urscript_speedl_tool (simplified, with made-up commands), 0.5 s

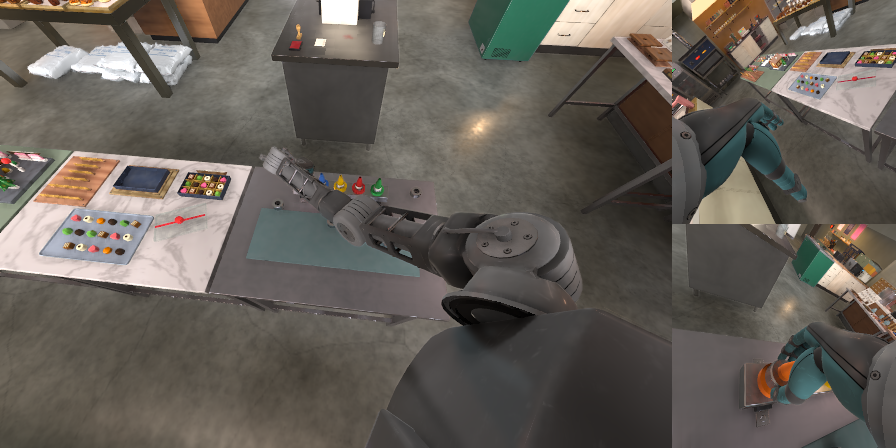R -136 735 609, 0 100 1, 62 0 79, 42, tips 14 17 124, 24 74 126, 6 74 126, -11 43 56. L -487 382 -119, 0 100 0, 86 0 -50, 96, tips 15 12 123, 21 -106 124, 4 -106 125, -13 -107 122. Base. Head -60 62. Camera 819, 0 88 47, 100 0 0

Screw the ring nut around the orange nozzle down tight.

right: speedl(in_tool([0.001, 0.000, 0.001, 0.01, -0.01, -1.61]), a=5)
right: rq_move(127)
right: set_thumb([0.003, -0.002, 0.000])
right: set_index([0.000, 0.007, 0.000])
right: set_middle([0.002, 0.006, 0.000])
right: set_ring([0.002, -0.006, 0.018])
left: speedl(in_tool([0.000, 0.000, 0.000, 0.00, 0.00, 0.00]), a=5)
left: rq_move(0)
left: set_thumb([0.000, 0.000, 0.000])
left: set_index([0.000, 0.000, 0.000])
left: set_middle([0.000, 0.000, 0.000])
left: set_ring([0.000, 0.000, 0.000])
set_base([0.000, 0.000, 0.000])
set_head([0.00, 0.00])
